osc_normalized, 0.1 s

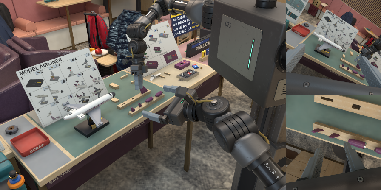R 367 -434 123, 9 31 -95, -57 -77 -31, 43. L 439 54 346, 51 -84 -19, -78 -55 30, 110. Base. Camera 667 704 787, -23 -82 -52, -96 29 -3

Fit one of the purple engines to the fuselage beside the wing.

[-0.027, -0.003, -0.005, -0.058, -0.033, 0.107, 0.21, 0.000, 0.000, 0.000, 0.000, 0.000, 0.000, -1.00, 0.000, 0.000, 0.000]
